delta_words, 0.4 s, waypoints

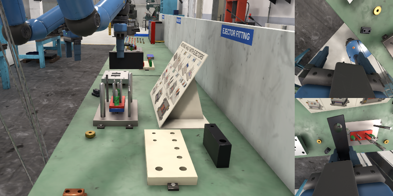R -108 173 1117, 0 100 -1, 14 -1 -99, 34. L -352 217 1299, 0 100 0, 60 0 -80, 94. Base. Camera 398, 1 31 95, 100 -2 0

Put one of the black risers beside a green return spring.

R left 61 near 15 cw 6 close 10 L left 1 up 1 near 1 tipaway 0
